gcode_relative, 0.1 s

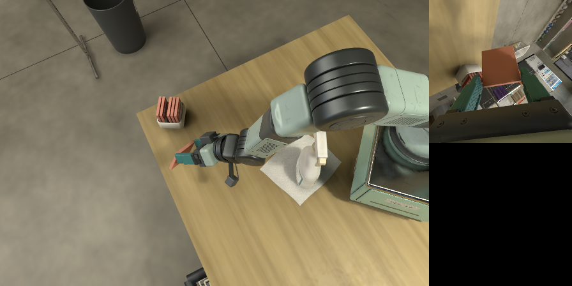R 555 152 170, 80 5 -60, 30 83 47, 71. Camera 299 418 1035, 21 -33 -92, -94 -33 -10

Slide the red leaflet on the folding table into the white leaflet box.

G91 G1 X9.6 Y-8.3 Z3.0 A-3.5 B0.4 C2.5 S69.0
